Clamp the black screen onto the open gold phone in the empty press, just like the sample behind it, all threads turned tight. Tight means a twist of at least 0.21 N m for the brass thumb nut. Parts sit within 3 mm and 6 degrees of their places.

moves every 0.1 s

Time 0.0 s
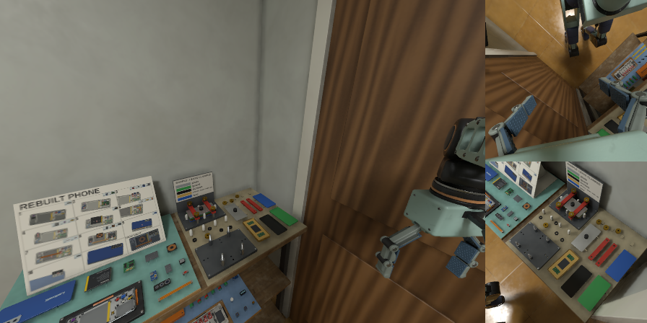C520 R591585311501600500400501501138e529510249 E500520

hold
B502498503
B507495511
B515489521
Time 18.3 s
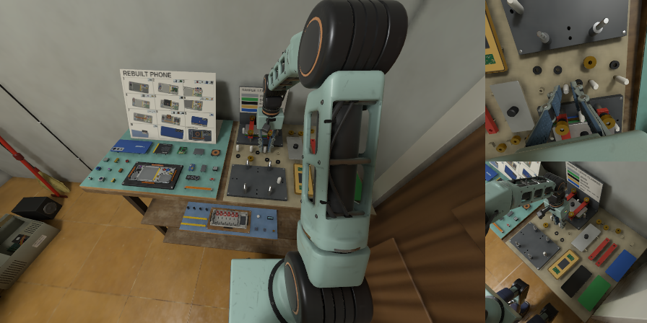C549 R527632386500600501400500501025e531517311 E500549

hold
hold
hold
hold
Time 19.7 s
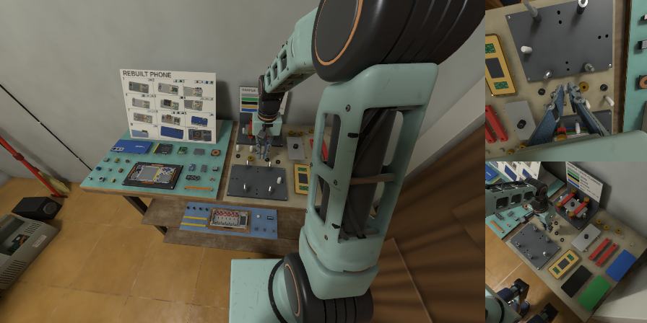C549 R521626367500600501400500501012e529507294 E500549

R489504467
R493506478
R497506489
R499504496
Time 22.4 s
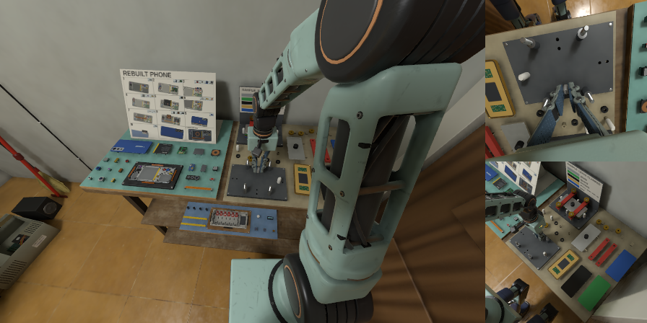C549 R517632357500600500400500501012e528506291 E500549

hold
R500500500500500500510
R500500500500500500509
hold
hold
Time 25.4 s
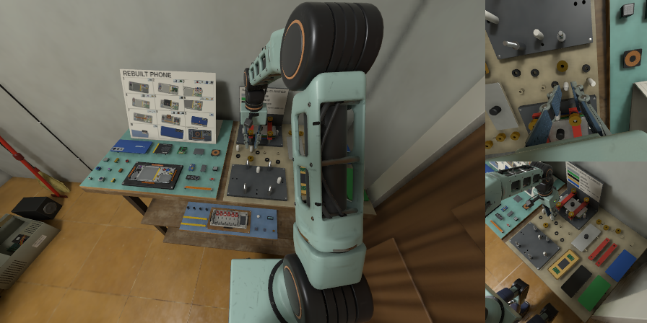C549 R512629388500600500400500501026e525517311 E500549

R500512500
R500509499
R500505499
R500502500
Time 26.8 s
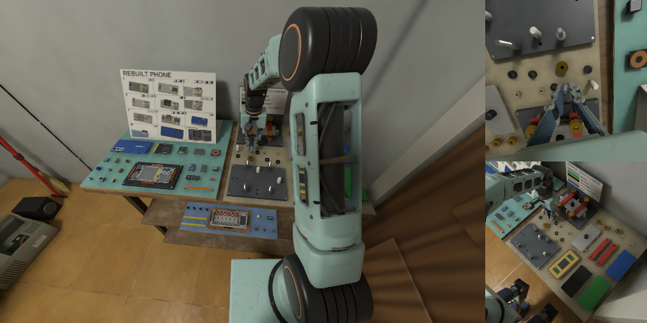C549 R512632387500600501400500501012e525518312 E500549

R500487500
R499476498
R497468493
R491471478
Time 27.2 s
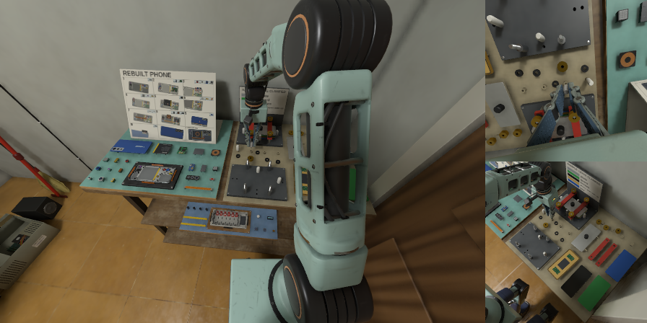C549 R511622386500600501400500501012e525515308 E500549

R485482462
R482491454
R481497452
R481501452
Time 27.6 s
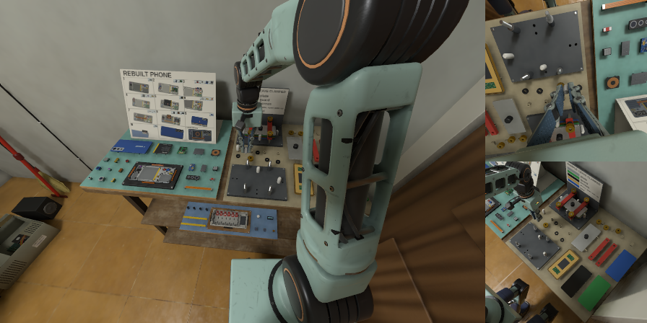C549 R504618368500600501400500501012e525507293 E500549

R481503452
R483510458
R486519464
R492523480
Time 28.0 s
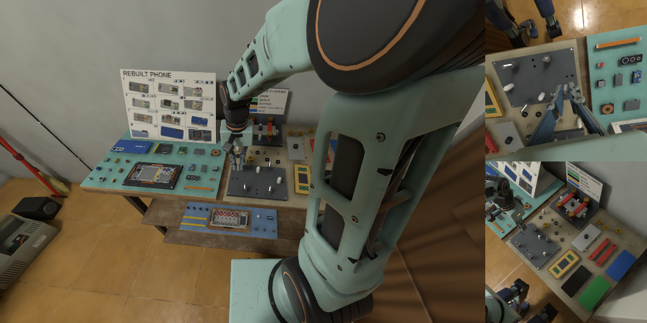C549 R496622350500600501400500501012e524503283 E500549

R497521494
R500514500
R500506500
hold
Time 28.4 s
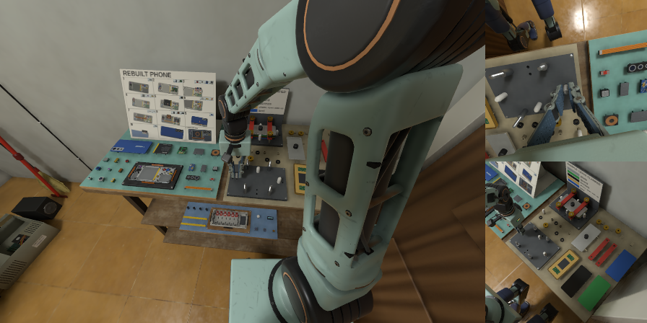C549 R495628348500600500400500501012e523504285 E500549

hold
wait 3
R500501501
hold
R501502500
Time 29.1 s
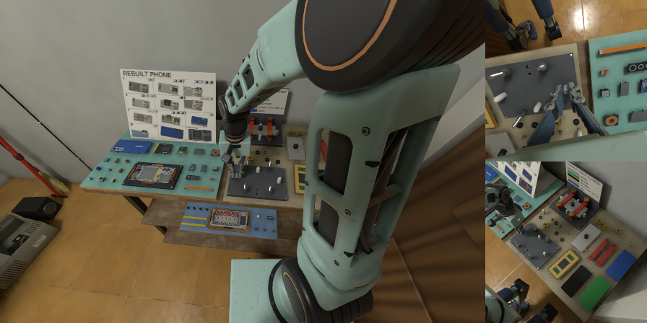C549 R495629348500600501400500501012e523504285 E500549

R501504500
R500506500
R499506500
R499505500
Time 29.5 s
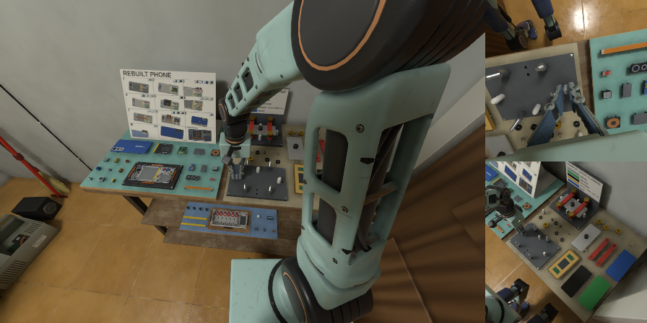C549 R495631348500600501400500501012e523505287 E500549

R499505500
hold
R499502500
hold
hold
R500500500
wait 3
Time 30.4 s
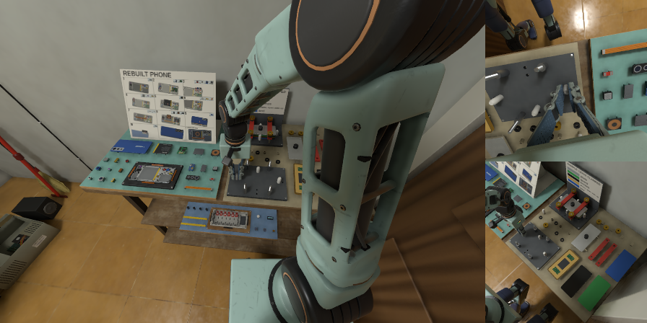C549 R495632348500600501400500501012e522505287 E500549

R500500500500500500510
hold
hold
hold
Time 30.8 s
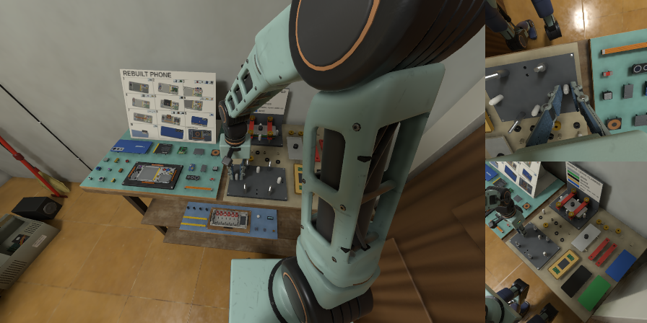C549 R495632348500600501400500501022e522505287 E500549

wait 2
R500495500
R499488500
R499482504
R500481511
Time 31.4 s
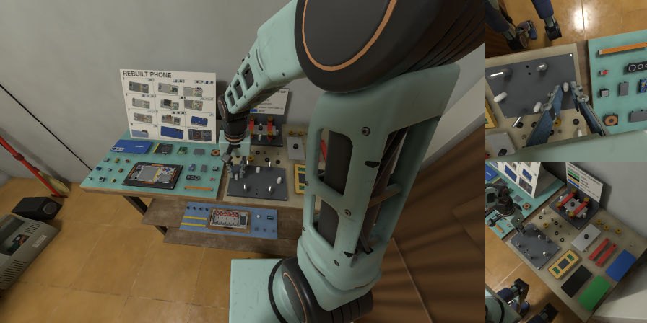C549 R495629348500600501400500501022e523504285 E500549

R501484527
R501488542500500500503
R501494552
R500498554
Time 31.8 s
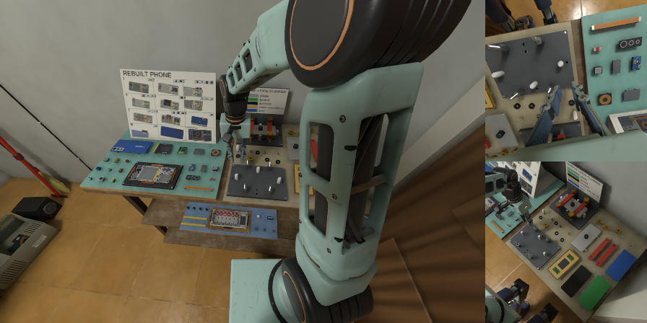C549 R496622365500600500400500501025e522508294 E500549

R500501554500499500500
R501503551
R501505540
R501506528
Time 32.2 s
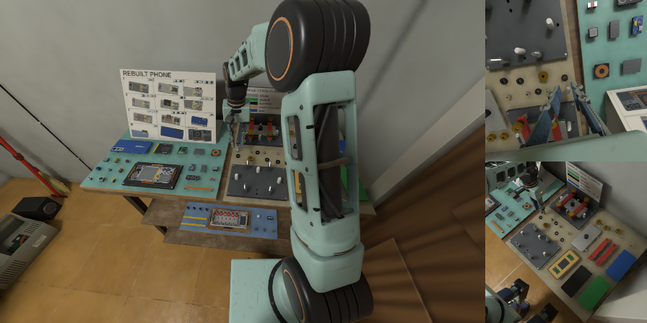C549 R496622384500600499400500500025e520517310 E500549

R500505514
R500504504
R500502500
hold
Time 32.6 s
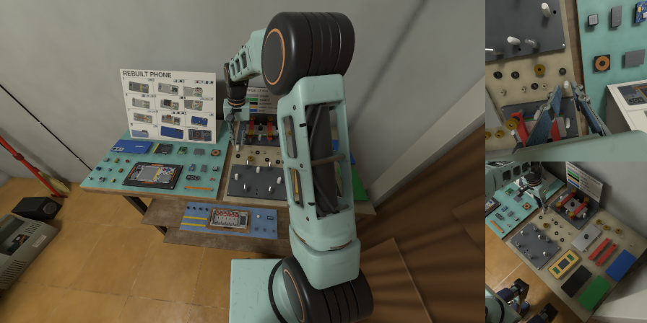C549 R496625389500600500400500500025e520520313 E500549

hold
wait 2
R500504500
R500508500
R500512500
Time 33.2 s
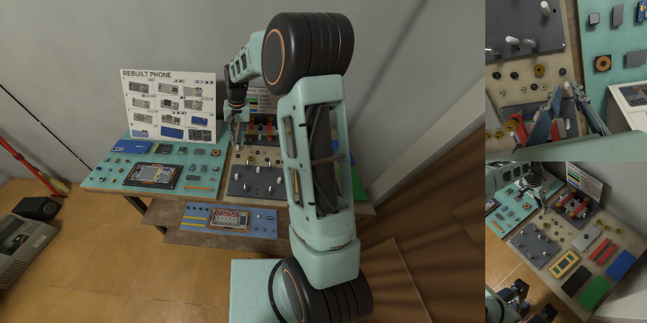C549 R496626389500600500400500500025e519520313 E500549

R500514500
R500514500
R500510500
R500505499
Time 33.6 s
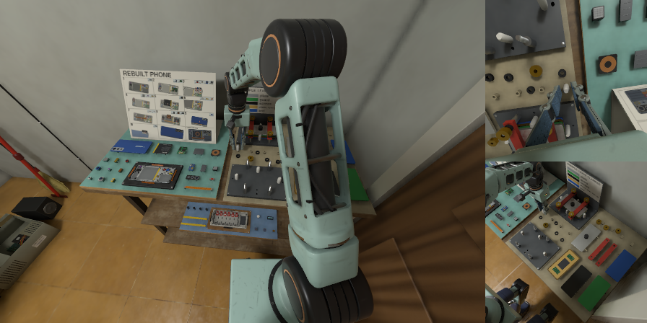C549 R496632389500600500400500500025e519522315 E500549

hold
hold
R500499501500500500474
hold
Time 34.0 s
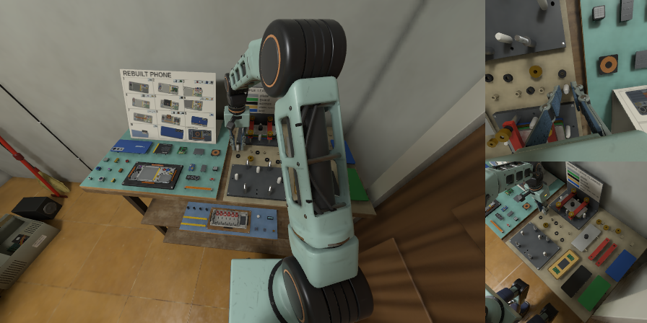C549 R496632389500600500400500500023e519522315 E500549

hold
hold
hold
hold
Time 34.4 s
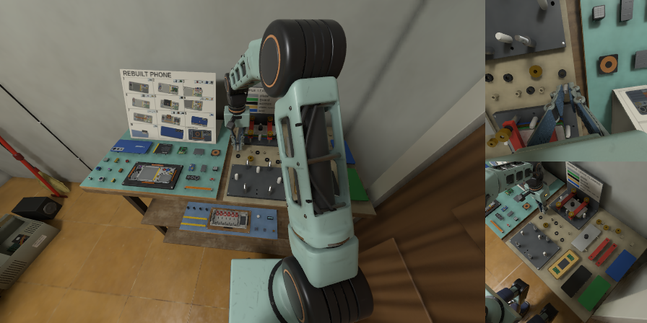C549 R496632389500600500400500500012e519522315 E500549

hold
hold
R500494500
R500486499
R502474494
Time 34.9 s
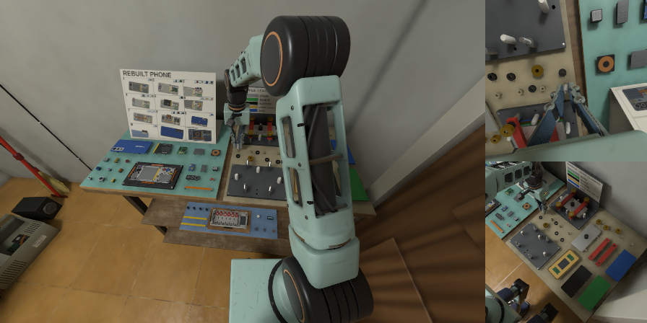C549 R496628389500600500400500500012e519521314 E500549

R504466487
R509465474
R514473462
R517483453
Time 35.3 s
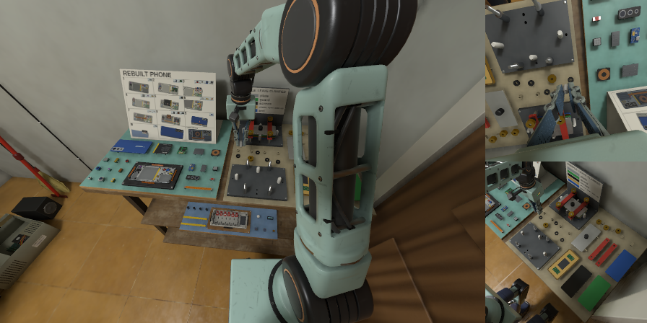C549 R501615376500600501400500500012e523511301 E500549

R517492450
R518498449
R518500449
R518504449
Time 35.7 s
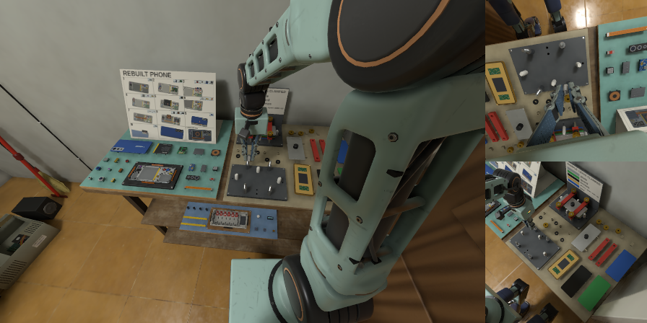C549 R507614357500600501400500500012e527502281 E500549

R518508451
R516518457
R512527464
R507529477
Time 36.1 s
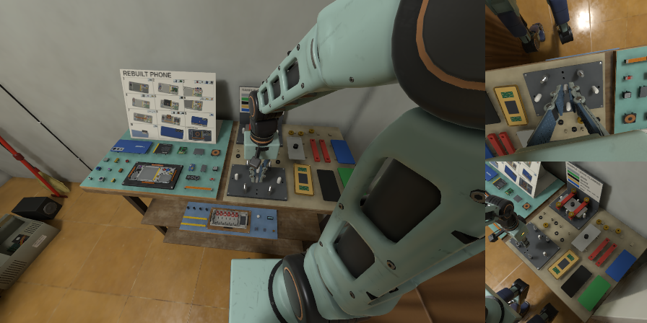C549 R514623336500600501400500500012e530500269 E500549

R504524490
R501515498
R500508500
hold
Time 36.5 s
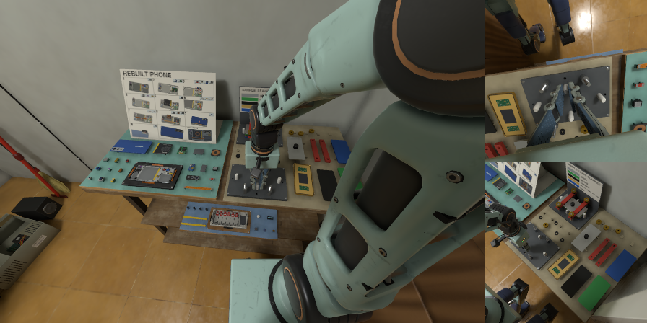C549 R514629335500600500400500500012e530500272 E500549

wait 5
R500501500
R500503500
R500504500
R500505500
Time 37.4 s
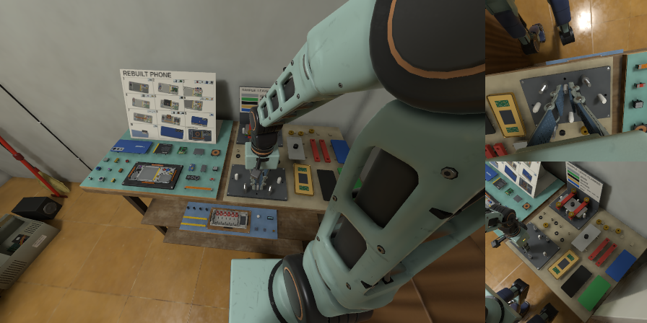C549 R514630335500600500400500500012e529500272 E500549

R500505499
R500505499
R500505499
hold
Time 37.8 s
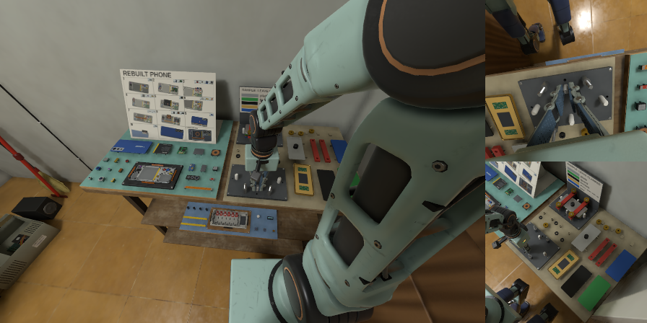C549 R514632335500600501400500500012e529501274 E500549

hold
R500501499
hold
hold
R500500500500500500500
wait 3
R500500500500500500510
R500500500500500500509
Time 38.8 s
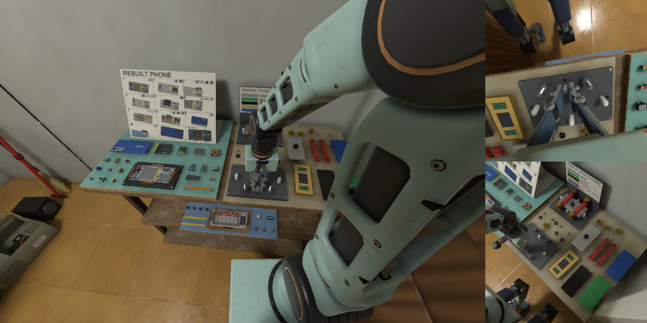C549 R514632335500600501400500500015e529501274 E500549

hold
hold
hold
hold
R500495500
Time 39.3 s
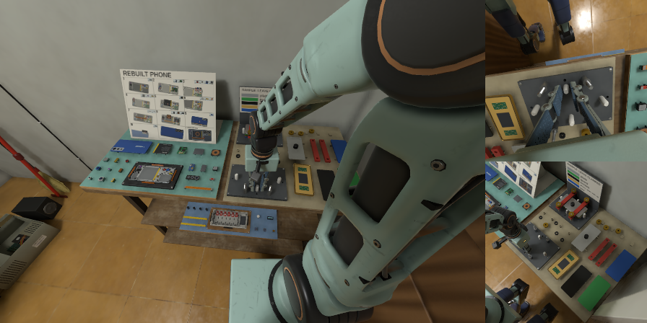C549 R514632335500600501400500500022e529501274 E500549

R500489499
R501482500
R505479502
R520483511
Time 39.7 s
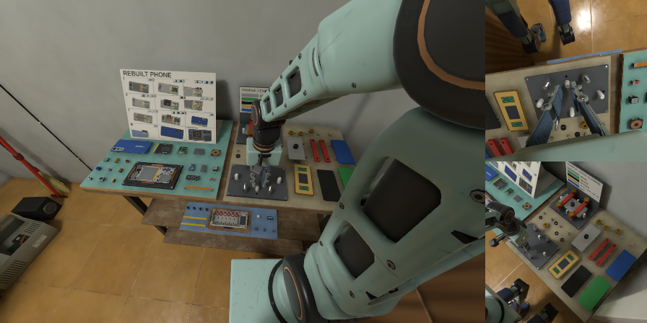C549 R515625335500600501400500500022e530500268 E500549

R535490520499501500500
R544496526499502500500
R547499527500502500509
R547500527
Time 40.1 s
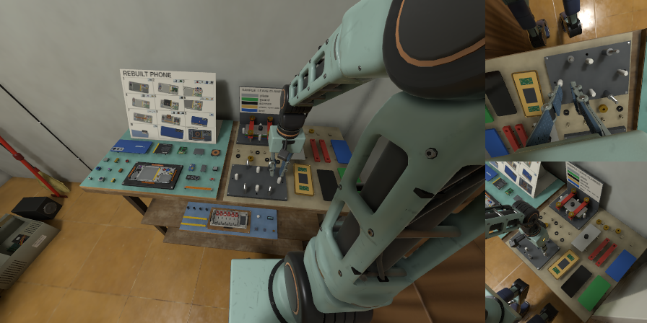C549 R535622346499600500400499502024e532500274 E500549

R548500527501501499519
R547500527500502499500
R548500527500502499511
R546501527
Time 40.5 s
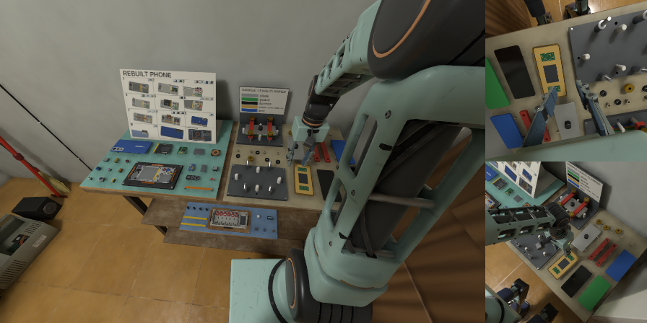C549 R556622357500600499400500504051e537504285 E500549

R547500527501501499514
R548500527501502499500
R547501526501502500514
R547501527
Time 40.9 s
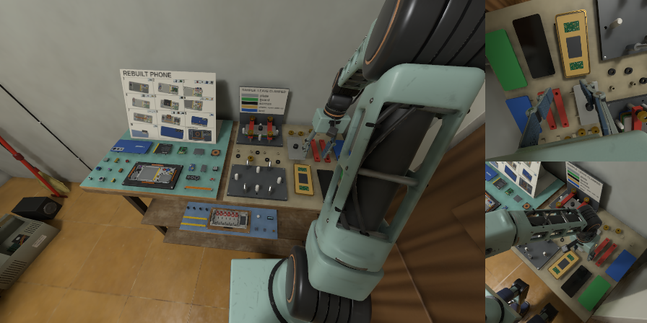C549 R577622368499600500400499506070e544509297 E500549

R547500527501501499515
R546500527501502499500
R547500527501502499508
R548501527
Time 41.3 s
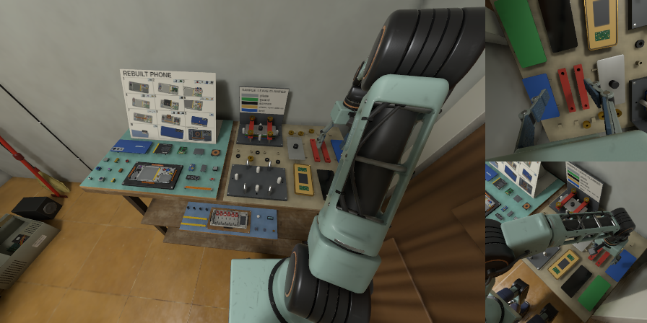C549 R597622380500600500400500508084e553518309 E500549

R548501527500501500500
R545505526501502500500
R542512524
R526519515501501499500
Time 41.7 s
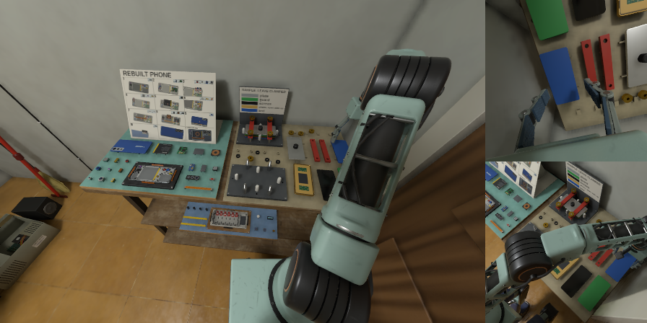C549 R616626390499600500401499511084e566533320 E500549

R510523507
R501517502
R500508500
hold
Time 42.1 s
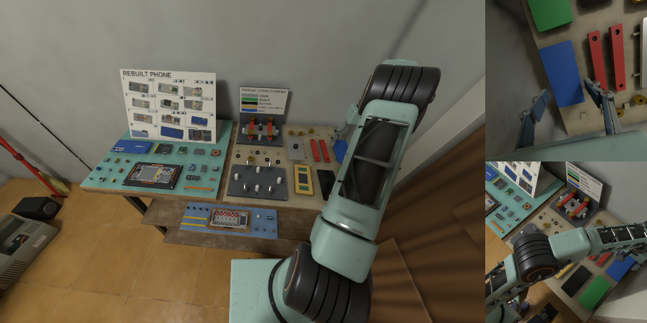C549 R617632390500600500401500511084e568538322 E500549

hold
hold
hold
R500501500
hold
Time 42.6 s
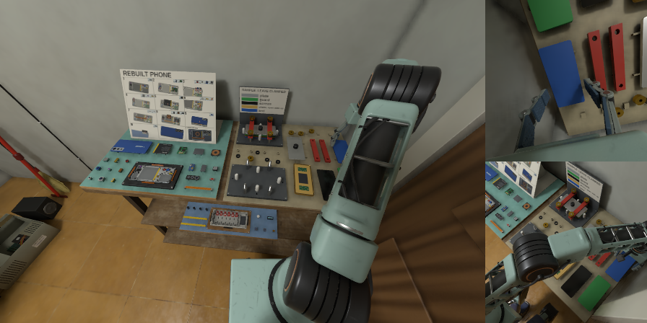C549 R617632391500600500401500511084e568537322 E500549

hold
hold
R499503500
R499506500
R499508501
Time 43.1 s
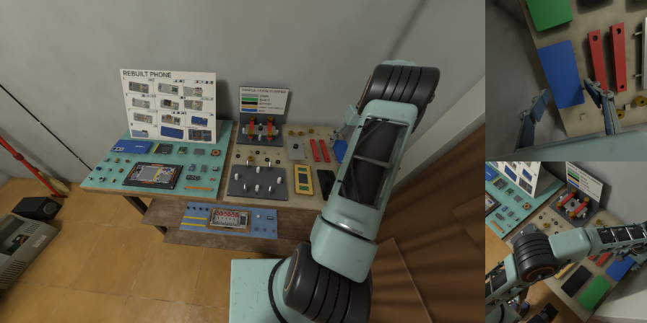C549 R617633391500600500401500511084e568538322 E500549

R500507501
R500504500
hold
hold
R500500500500500500480
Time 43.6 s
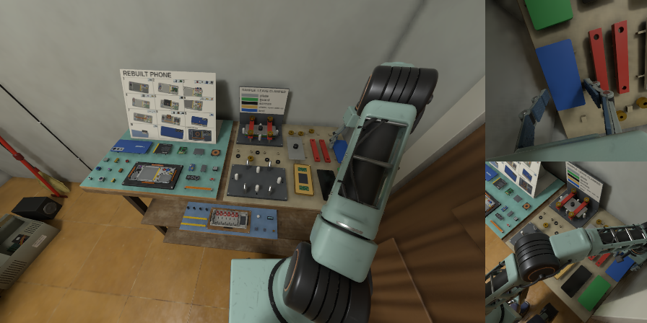C549 R617635391500600500401500511084e568538323 E500549

hold
hold
hold
hold
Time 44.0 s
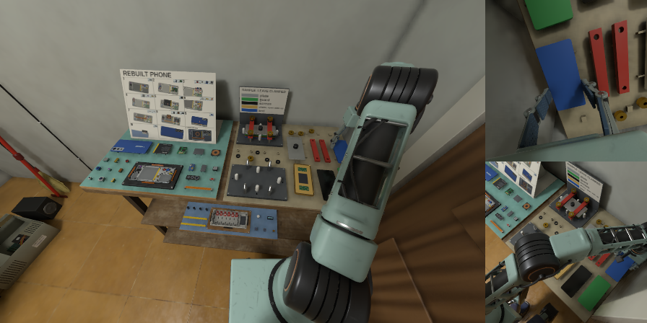C549 R617635391500600500401500511071e568538323 E500549

hold
hold
R500500500500500500490
hold
hold
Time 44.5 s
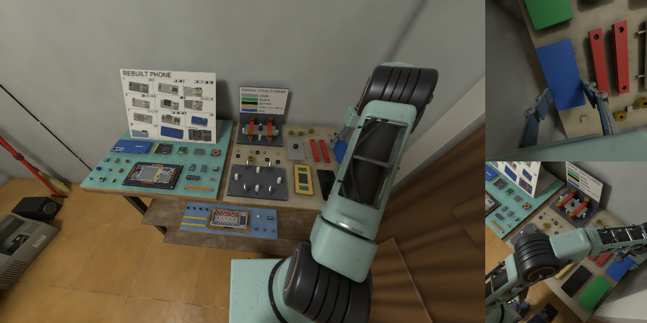C549 R617635391500600500401500511071e568538323 E500549

hold
hold
R500492500
R500482500
R496466498500497500500
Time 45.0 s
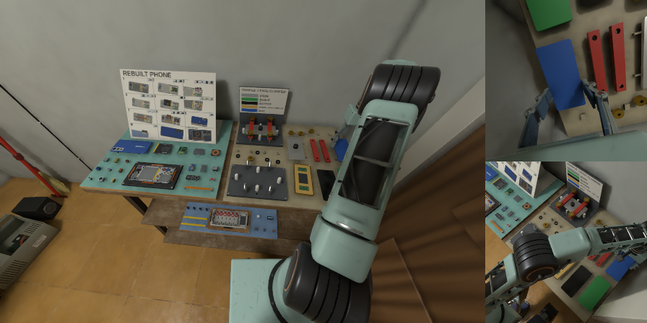C549 R617631391500600500401500511071e568537322 E500549

R489457495500493500500
R470462487500485500500
R452479479499479500500
R442491475499476500500
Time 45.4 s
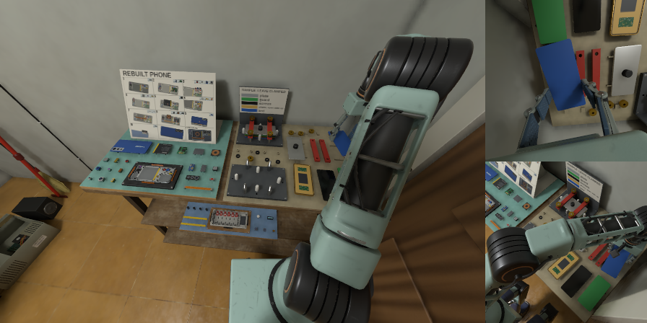C549 R604617385500600501400500490071e560524313 E500549

R440497474499476500500
R440500474499475500500
R439500474500475501500
R441500474499475501500
